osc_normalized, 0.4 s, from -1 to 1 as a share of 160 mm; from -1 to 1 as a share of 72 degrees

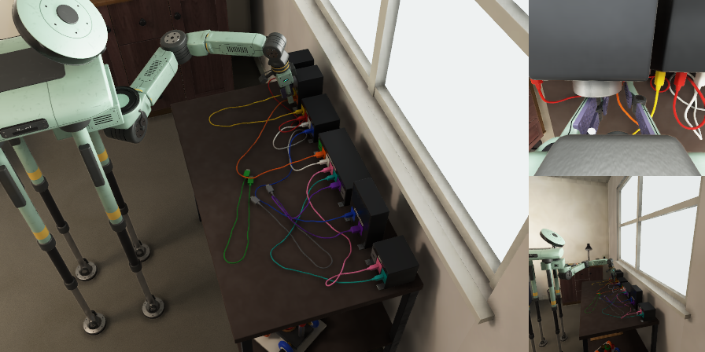R 820 73 68, 21 -1 -98, -4 -100 0, 25. Base. Camera 262 -1377 1483, 19 61 -77, 94 -33 -3

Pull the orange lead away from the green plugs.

[-0.024, -0.011, 0.052, 0.000, 0.000, 0.000, 0.58, 0.000, 0.000, 0.000]
